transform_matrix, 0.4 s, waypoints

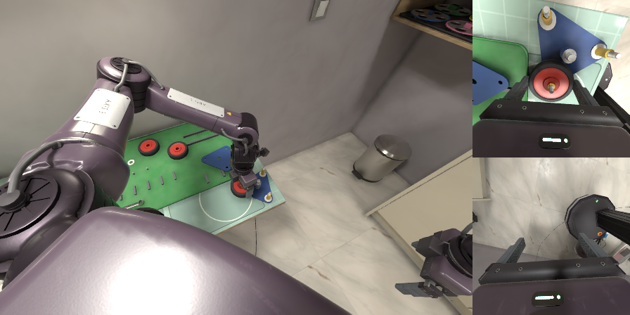R 365 -291 972, 0 1 -100, -97 25 0, 110. L 417 184 832, 0 0 -100, -53 -85 0, 89. Base. Head 30 54. Camera 119 36 1471, 51 29 -81, 50 -87 0
right matrix: -0.248 -0.969 -0.003 0.365 -0.969 0.248 0.005 -0.291 -0.005 0.004 -1.000 0.972; gripper: 0.110
left matrix: 0.851 -0.526 -0.002 0.417 -0.526 -0.851 -0.001 0.184 -0.002 0.002 -1.000 0.832; gripper: 0.089
base: 0.000 0.000 0.000
head: 0.525 0.943

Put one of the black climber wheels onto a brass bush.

right matrix: -0.248 -0.969 -0.003 0.365 -0.969 0.248 0.004 -0.291 -0.003 0.004 -1.000 0.972
left matrix: 0.851 -0.525 -0.004 0.416 -0.525 -0.851 -0.001 0.184 -0.002 0.003 -1.000 0.832; gripper: 0.104
head: 0.523 0.942
